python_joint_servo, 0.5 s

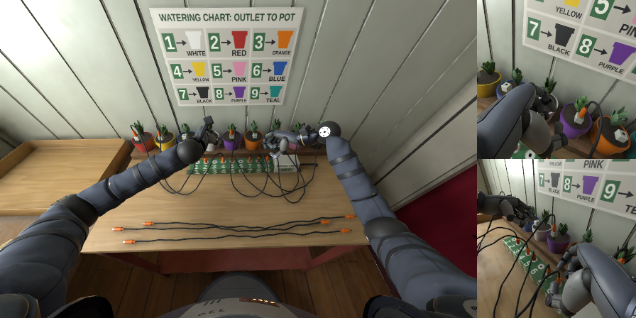R joints 36 30 -22 92 75 -71 4, 573 -114 138, -18 54 -82, 86 50 14, 11, tips 17 28 107, 17 65 108, 6 44 74, -10 40 66, -22 39 60. L joints 51 35 -62 107 8 -65 123, 642 82 158, 51 -60 -62, -79 -61 -6, 10, tips 18 -29 107, 18 -64 108, 7 -43 74, -10 -40 65, -22 -39 58. Torso joints 682. Base. Head 0 48. Camera 129 0 592, 67 0 -74, 0 -100 0
right.servo_j([0.630, 0.517, -0.392, 1.613, 1.310, -1.238, 0.074])
right.gripper.move(0.011)
right.move_thumb(0.017, 0.028, 0.107)
right.move_index(0.017, 0.065, 0.108)
right.move_middle(0.006, 0.044, 0.074)
right.move_ring(-0.010, 0.040, 0.066)
right.move_little(-0.022, 0.039, 0.060)
left.servo_j([0.883, 0.618, -1.081, 1.871, 0.143, -1.129, 2.142])
left.gripper.move(0.010)
left.move_thumb(0.018, -0.029, 0.107)
left.move_index(0.018, -0.064, 0.108)
left.move_middle(0.007, -0.043, 0.074)
left.move_ring(-0.010, -0.040, 0.065)
left.move_little(-0.022, -0.039, 0.058)
torso.move(0.682)
base.move(0.000, 0.000, 0.000)
head.move(-0.002, 0.837)

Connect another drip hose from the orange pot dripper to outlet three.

right.servo_j([0.481, 0.810, -0.319, 2.068, 1.100, -1.321, 0.385])
right.gripper.move(0.010)
right.move_thumb(0.017, 0.030, 0.107)
right.move_index(0.017, 0.065, 0.107)
right.move_ring(-0.010, 0.041, 0.066)
right.move_little(-0.021, 0.039, 0.059)
left.servo_j([1.003, 0.854, -1.115, 2.085, 0.567, -1.277, 1.845])
left.gripper.move(0.009)
left.move_index(0.018, -0.065, 0.108)
left.move_little(-0.021, -0.039, 0.060)
